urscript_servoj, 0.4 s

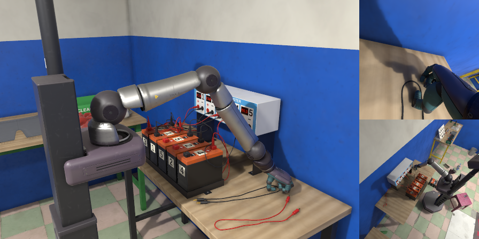R joints 13 79 -7 67 -105 6 129, 687 -198 815, 4 5 -100, 80 -60 0, 14, tips 17 27 106, 17 67 107, 7 44 74, -10 40 66, -21 39 60. Torso joints 830. Base. Camera -216 -892 1502, 49 81 -32, 85 -53 -2
servoj([0.2207, 1.3853, -0.1137, 1.1661, -1.8305, 0.0962, 2.2569])
rq_move(219)
set_thumb([0.017, 0.027, 0.106])
set_index([0.017, 0.067, 0.107])
set_middle([0.007, 0.044, 0.074])
set_ring([-0.010, 0.040, 0.066])
set_little([-0.021, 0.039, 0.060])
set_torso([0.830])
set_base([0.000, 0.000, 0.0000])

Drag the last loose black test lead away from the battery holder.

servoj([0.2182, 1.3867, -0.1155, 1.1669, -1.8254, 0.0947, 2.2552])
rq_move(240)
set_thumb([0.018, 0.032, 0.107])
set_index([0.018, 0.060, 0.107])
set_ring([-0.010, 0.040, 0.065])
